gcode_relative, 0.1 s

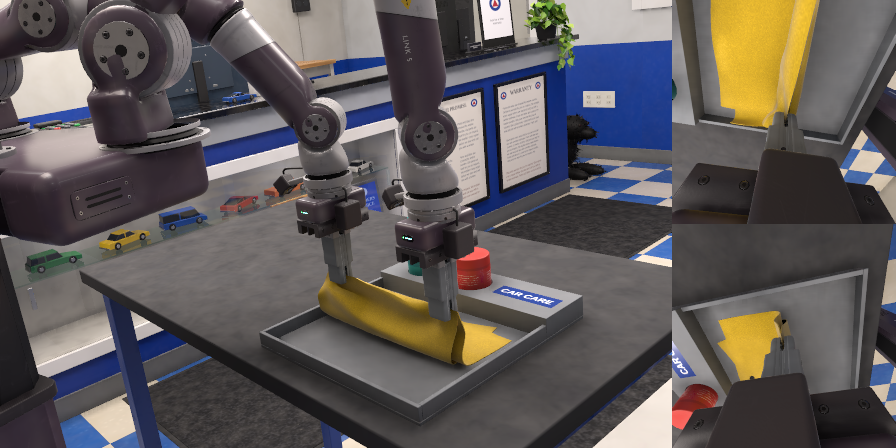R 238 -458 87, 0 0 -100, -97 25 0, 2. L 288 -264 91, 1 0 -100, -97 24 0, 2. Base. Camera -454 -845 451, 76 59 -29, 58 -81 -12

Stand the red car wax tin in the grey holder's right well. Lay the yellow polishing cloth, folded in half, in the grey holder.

T1 G91 G1 X-11.5 Y2.6 Z-10.6
T2 G91 G1 X-12.2 Y2.6 Z-11.6 A0.0 B0.0 C0.0 S0.8
